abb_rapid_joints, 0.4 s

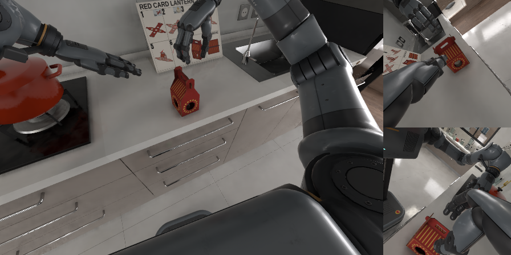R joints 73 58 -33 82 126 -107 -53, 543 -173 1082, -9 5 -99, -33 94 7, 52, tips 17 13 124, 27 80 124, 6 81 124, -13 40 66. L joints 59 60 -29 111 101 -83 -13, 536 104 1032, 0 0 -100, -27 96 0, 27, tips 57 -103 74, 33 -143 96, 6 -151 105, -22 -144 97. Torso joints 547. Base. Camera 121 -23 1295, 58 -19 -79, -31 -95 0
T_ROB_R: MoveAbsJ [73.4,57.8,-32.5,82.1,126.1,-106.9,-52.6], vmax, fine, tool0;
T_ROB_R: g_MoveTo 51.6;
T_ROB_R: Set_thumb [16.8,12.5,123.7];
T_ROB_R: Set_index [26.6,80.4,124.4];
T_ROB_R: Set_middle [5.6,80.9,124.3];
T_ROB_R: Set_ring [-13.1,39.9,66.4];
T_ROB_L: MoveAbsJ [59.4,59.6,-28.6,111.2,100.6,-83.1,-13.2], vmax, fine, tool0;
T_ROB_L: g_MoveTo 27.1;
T_ROB_L: Set_thumb [57.4,-103.1,74.1];
T_ROB_L: Set_index [33.3,-142.9,96.4];
T_ROB_L: Set_middle [5.6,-150.5,104.7];
T_ROB_L: Set_ring [-21.8,-144.1,97.5];
Set_torso [547.4];
Set_base [0.0,0.0,0.0];

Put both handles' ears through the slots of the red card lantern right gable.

T_ROB_R: MoveAbsJ [71.9,63.6,-30.3,82.6,130.3,-110.4,-53.8], vmax, fine, tool0;
T_ROB_R: g_MoveTo 52.2;
T_ROB_R: Set_thumb [16.9,12.4,123.6];
T_ROB_R: Set_index [26.5,80.3,124.3];
T_ROB_R: Set_middle [5.6,81.2,124.2];
T_ROB_R: Set_ring [-13.2,40.0,66.2];
T_ROB_L: MoveAbsJ [59.3,59.5,-28.7,111.1,100.6,-83.1,-13.4], vmax, fine, tool0;
T_ROB_L: g_MoveTo 27.2;
T_ROB_L: Set_index [33.5,-143.1,96.2];
T_ROB_L: Set_middle [5.6,-153.1,100.8];
T_ROB_L: Set_ring [-21.8,-144.9,96.6];
Set_torso [548.9];
